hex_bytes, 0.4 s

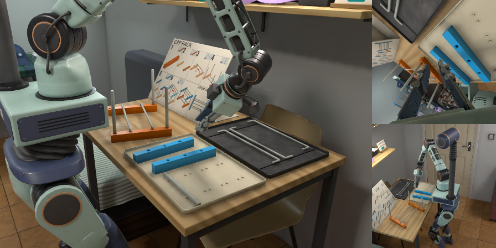R 47 379 958, -43 72 55, -7 58 -81, 24. Base. Camera 498, 0 37 93, 100 0 0

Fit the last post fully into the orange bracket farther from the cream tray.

6E1CCD676830873E22D37800800800
